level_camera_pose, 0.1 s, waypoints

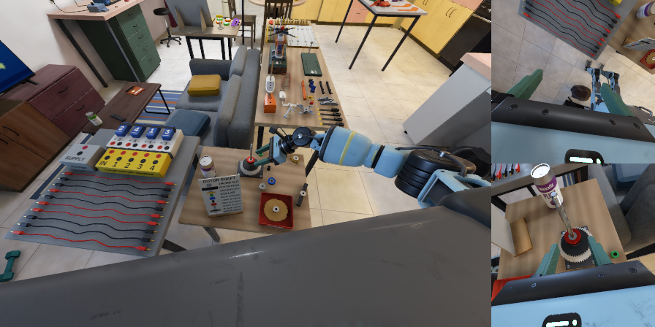R 53 552 415, -73 67 9, 12 0 99, 55. L -458 143 64, 0 100 0, 99 0 16, 110. Base. Head -9 55. Camera 652, 0 82 57, 100 0 0
R513638354427567509512500599055 L385536266500600500599500516110 B500500500 E500500

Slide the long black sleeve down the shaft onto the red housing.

R523638354426567508512501599043 L386536266500600500599500516110 E501500
